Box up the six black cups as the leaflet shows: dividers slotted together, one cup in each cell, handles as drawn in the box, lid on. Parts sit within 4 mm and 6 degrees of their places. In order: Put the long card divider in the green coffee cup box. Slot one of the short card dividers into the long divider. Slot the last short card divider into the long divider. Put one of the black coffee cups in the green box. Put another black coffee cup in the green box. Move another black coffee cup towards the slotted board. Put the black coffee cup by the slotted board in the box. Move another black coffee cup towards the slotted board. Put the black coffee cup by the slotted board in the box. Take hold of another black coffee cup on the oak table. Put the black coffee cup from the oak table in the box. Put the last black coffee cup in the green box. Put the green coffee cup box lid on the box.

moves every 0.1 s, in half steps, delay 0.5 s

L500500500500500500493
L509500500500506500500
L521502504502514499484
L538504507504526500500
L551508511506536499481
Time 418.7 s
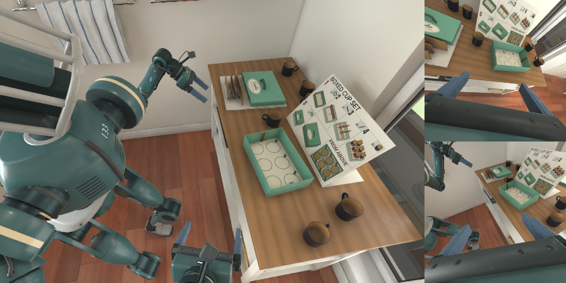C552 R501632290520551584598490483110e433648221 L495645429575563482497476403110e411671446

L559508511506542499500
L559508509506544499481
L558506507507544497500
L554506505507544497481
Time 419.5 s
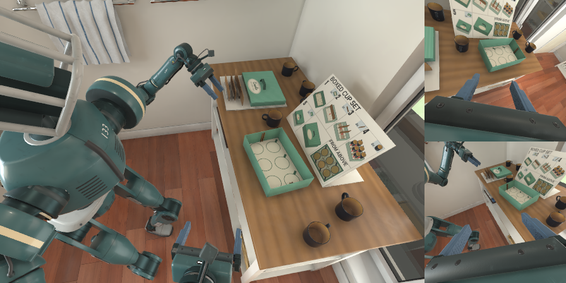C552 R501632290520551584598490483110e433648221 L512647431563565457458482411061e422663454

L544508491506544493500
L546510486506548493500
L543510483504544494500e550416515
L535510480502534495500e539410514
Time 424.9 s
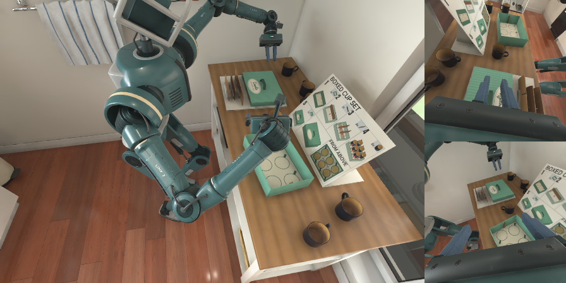C552 R548632386514551585599490489110e486648314 L581656513506567426400500493024e506599544

hold
hold
hold
L472514497
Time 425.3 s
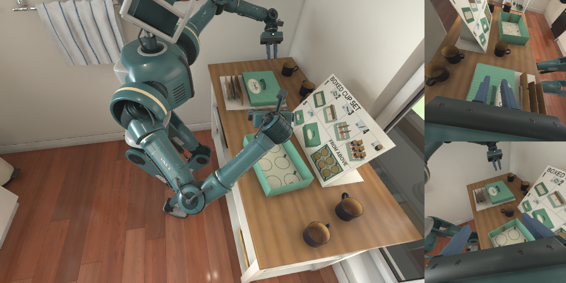C552 R551632391514551585599490490110e488648318 L582656518506567426400500492024e507599548

L446526491
L436530489
L441530489e429552542
L441530491e427596543
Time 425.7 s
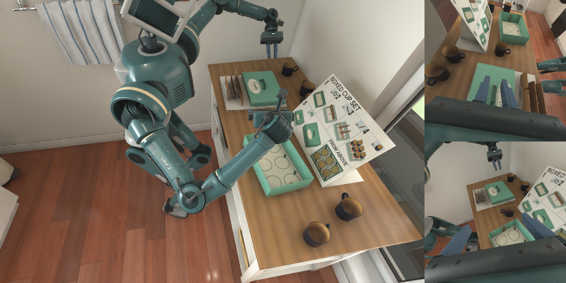C552 R550632391514551585599490490110e488648317 L582656518506567426400500492024e507599548

L444530487e427650532
L449530488e437668510
L452532490e449636494
L450534496e452590490
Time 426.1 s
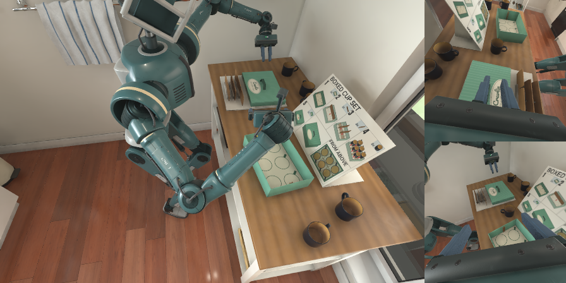C552 R550632391514551585599490490110e488648317 L572661516506567426400500492024e495606556

L441538491500500500500e442572488
L429550487500498500500e428566486
L427552488
L441542491
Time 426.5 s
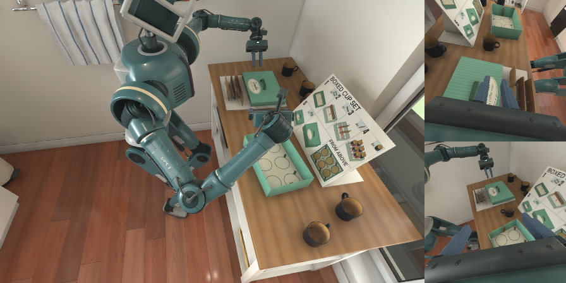C552 R550632391514551585599490490110e488648317 L561667514506566426400500492024e481636560

L464524494
L483512496
hold
L500500500
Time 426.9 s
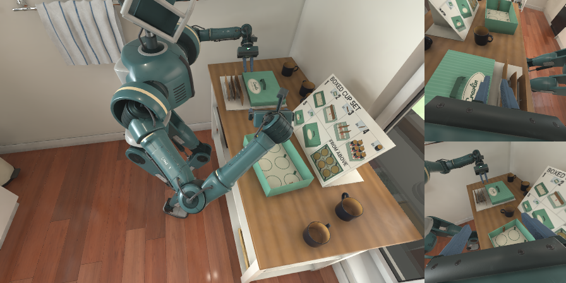C552 R550632391514551585599490490110e488648317 L548676511507567426400500491024e468650557

hold
L503510501
L501528502
L501540502502500499497
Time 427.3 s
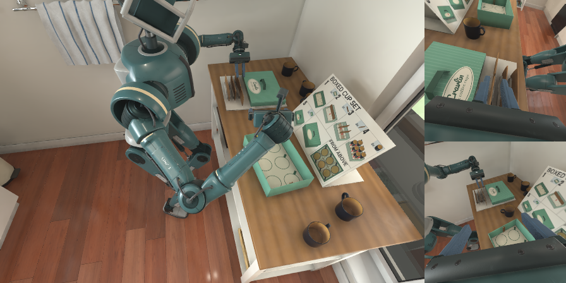C552 R550632391514551585599490490110e488648317 L541681510507567426400500491024e463653555

L500544500502500499497
L500542500500500500497
L500538500
L500526500
hold
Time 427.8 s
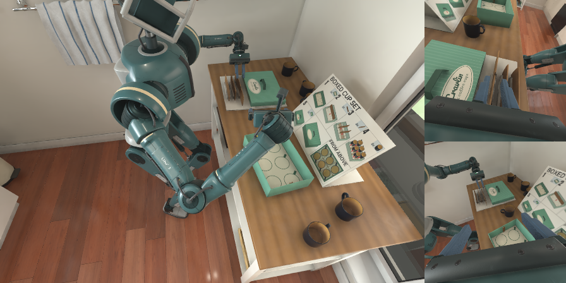C552 R550632391514551585599490490110e488648317 L541685511507567426400500491024e463654555

hold
L500500500
L500500500500500500480
hold
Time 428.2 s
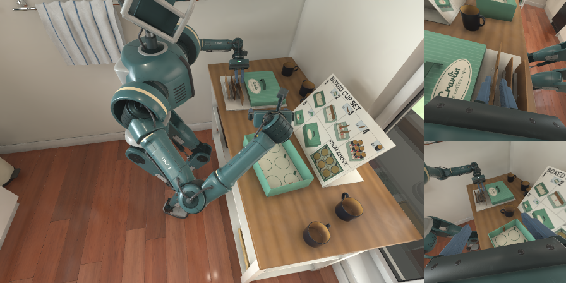C552 R550632391514551585599490490110e488648317 L541693511506567426400500491020e463656554

hold
hold
hold
hold
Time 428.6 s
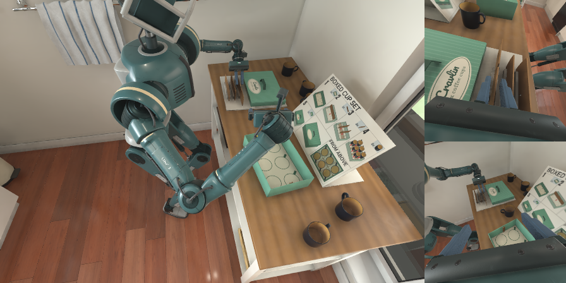C552 R550632391514551585599490490110e488648317 L541694511507567426400500491020e462656554

hold
hold
L500472500
L500440500
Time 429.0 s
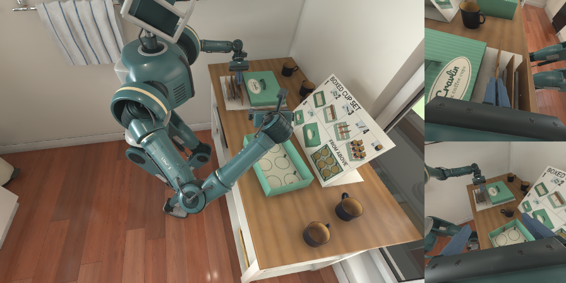C552 R550632391514551585599490490110e488648317 L541694511507567426400500491002e462656554

L504414494
L510404483
L526422456500498500500
L542450427
L554476409498496501500
L556490408e574426515
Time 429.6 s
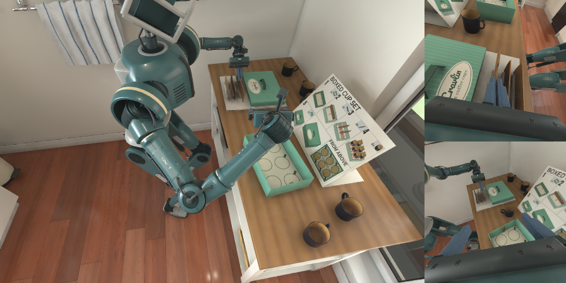C552 R550632391514551585599490490110e488648317 L542683510507567426400500491002e463653555

L542496427e563416514
L530498450500496500500e547430508
L523500464e534468498
L525500467e533504490
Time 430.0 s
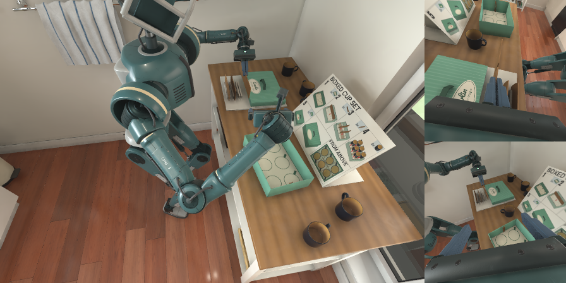C552 R550632391514551585599490490110e488648317 L550671497507567426401500490002e474645558

L524500465499498498500e528536485
L533500446e541576469
L545498423500496500500e564594446
L557496407500496500500
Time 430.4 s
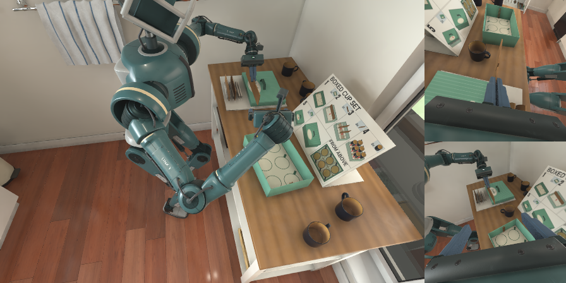C552 R550632391514551585599490490110e488648317 L557671485509568427401499488002e485632560

L560496402500496500500
L557494401499496498500
L553494402499494498500
L548496400499494498500
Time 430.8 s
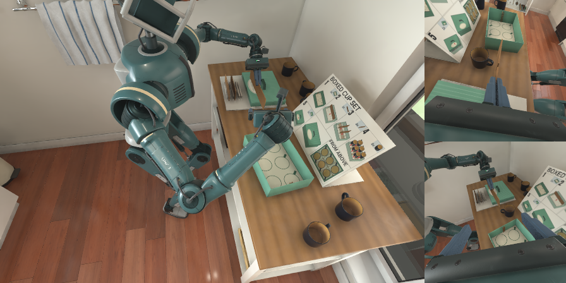C552 R550632391514551585599490490110e488648317 L564671474510567427401499486002e495645553

L543498398499494498500
L537500396500494500500
L530502395500494500500
L521502395
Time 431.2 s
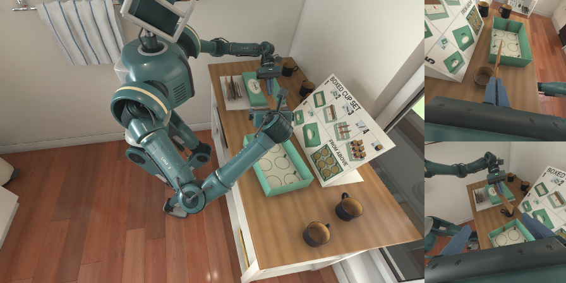C552 R550632391514551585599490490110e488648317 L575670453512567427401499484002e512655536

L512504392497494499500
L502506390
L492508392500494500500
L479508393e515512424
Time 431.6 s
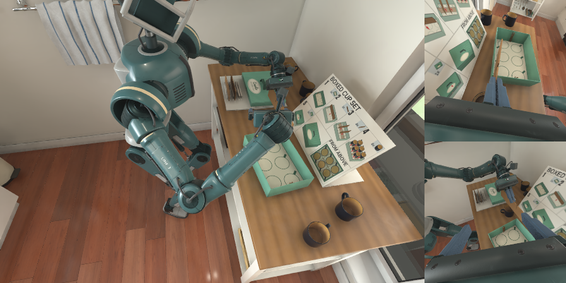C552 R550632391514551585599490490110e488648317 L583669434514568428402499481002e521658524

L468510398498496501500
L460512404498496501500
L456512415500496500500
L461510432499496498500
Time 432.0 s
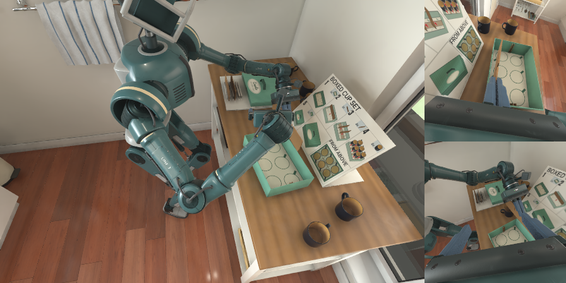C552 R550632391514551585599490490110e488648317 L584671408516568428403500477002e531659503

L469506450
L482504473
hold
L499500498
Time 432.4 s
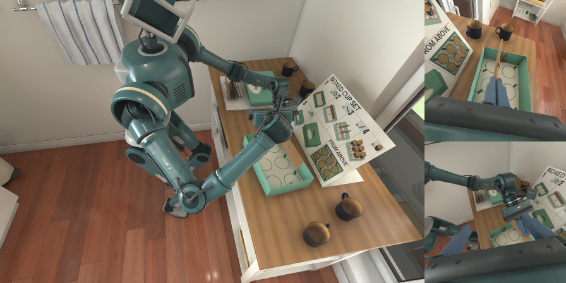C552 R550632391514551585599490490110e488648318 L576673387518568429403500475002e532661489

L500500500
hold
L501508502
L501516502
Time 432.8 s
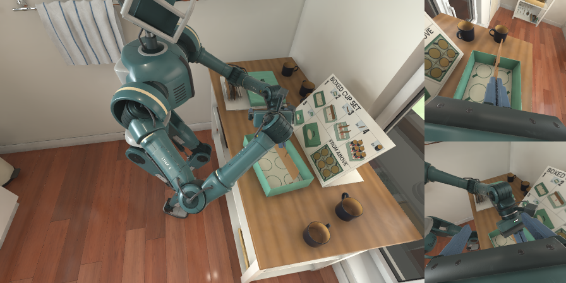C552 R550632391514551585599490490110e488648317 L572674380520567428404500474002e531662484

L501526502
L501530502
L500538500
L500546500
L500554500
L500560500
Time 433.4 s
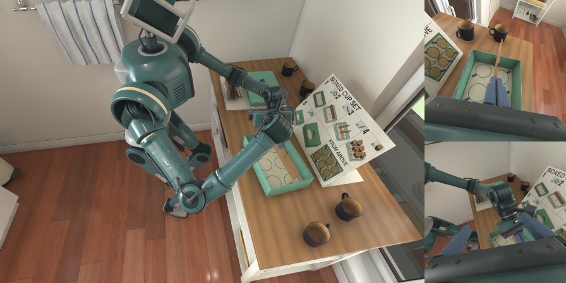C552 R550632391514551585599490490110e488648317 L572676381520567428403500474002e530663484

L500554500
L500540500
L500524500
hold
